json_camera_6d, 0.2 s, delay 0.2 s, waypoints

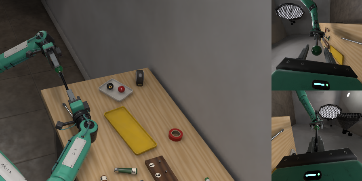R -266 14 1622, -42 -68 61, -8 -64 -77, 9. L -331 -90 1715, 43 67 -60, 12 62 78, 54. Camera 1265, 8 -77 -64
{"right": {"position": [-0.266, 0.014, 1.622], "rotation": [-0.905, 0.368, -0.214, -0.079, -0.637, -0.766], "gripper": 0.009}, "left": {"position": [-0.331, -0.090, 1.715], "rotation": [-0.896, 0.403, -0.185, 0.119, 0.620, 0.776], "gripper": 0.054}}

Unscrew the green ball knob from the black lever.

{"right": {"position": [-0.265, 0.013, 1.620], "rotation": [-0.753, 0.630, 0.190, -0.508, -0.371, -0.777], "gripper": 0.000}, "left": {"position": [-0.332, -0.091, 1.716], "rotation": [-0.845, 0.051, -0.532, -0.327, 0.738, 0.590], "gripper": 0.000}}
